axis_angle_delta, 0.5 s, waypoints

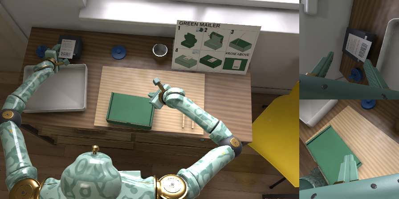R 511 -180 209, 36 47 -81, 80 -60 0, 0. L 756 287 176, 77 -9 -63, -62 7 -78, 69. Base. Camera 48 -162 1516, 32 -1 -95, -1 -100 0

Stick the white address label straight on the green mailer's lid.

right position: 0.0 0.0 -6.0; rotation: -0.08 1.00 0.00 0.1
left position: 0.5 -0.1 -6.2; rotation: 0.19 -0.98 -0.10 0.3
base: 0.0 0.0 0.0
